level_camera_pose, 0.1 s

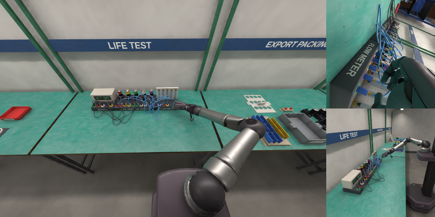R 111 695 696, -21 32 92, -98 -2 -22, 11, tips 17 29 106, 17 66 108, 7 44 74, -10 41 66, -22 39 59. Base. Camera 782, 0 74 67, 100 0 0
R528674424479532592402498478011t500500500i500500500m500500500r500500500l500500500 B500500500

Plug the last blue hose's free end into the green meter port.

R528667413479532592402498478012t500500501l501500499
